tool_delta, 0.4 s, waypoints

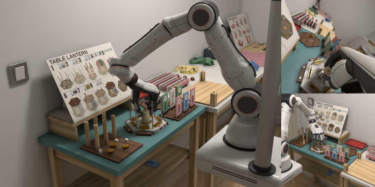R 1 642 1450, 1 100 3, 84 -2 54, 33, tips 21 37 176, 33 91 178, 9 92 178, -13 56 87, -28 55 79. Base. Camera 720, -1 35 94, 100 3 0

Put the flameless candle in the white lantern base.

R498498502500500500485t501508499i499496499m500495499r500500500l501500501 B500500500
